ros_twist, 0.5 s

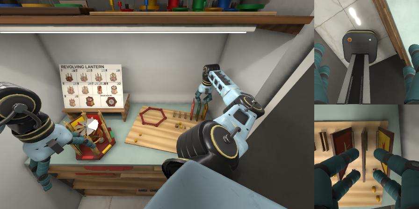R 139 -769 988, -1 -9 -100, -95 -30 3, 19, tips 19 -18 131, 19 17 131, -19 18 131, -19 -18 131. L 403 -80 1114, 0 0 -100, 0 -100 0, 112, tips 19 66 131, 19 -66 131, -19 -66 131, -19 66 131. Base. Head -60 39. Camera 95 -78 1459, 39 -67 -63, -86 -50 0

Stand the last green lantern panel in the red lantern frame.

right_twist: {linear: {x: 0.004, y: 0.000, z: -0.044}, angular: {x: 0.00, y: 0.00, z: 0.00}}
right_gripper: {position: 0.019}
right_thumb: {thumb_x: 0.000, thumb_y: 0.000, thumb_z: 0.000}
right_index: {index_x: 0.000, index_y: 0.000, index_z: 0.000}
right_middle: {middle_x: 0.000, middle_y: 0.000, middle_z: 0.000}
right_ring: {ring_x: 0.000, ring_y: 0.000, ring_z: 0.000}
left_twist: {linear: {x: 0.000, y: 0.000, z: 0.000}, angular: {x: 0.00, y: 0.00, z: 0.00}}
left_gripper: {position: 0.112}
left_thumb: {thumb_x: 0.000, thumb_y: 0.000, thumb_z: 0.000}
left_index: {index_x: 0.000, index_y: 0.000, index_z: 0.000}
left_middle: {middle_x: 0.000, middle_y: 0.000, middle_z: 0.000}
left_ring: {ring_x: 0.000, ring_y: 0.000, ring_z: 0.000}
cmd_vel: {linear: {x: 0.000, y: 0.000}, angular: {z: 0.000}}
head: {pan: 0.00, tilt: 0.00}
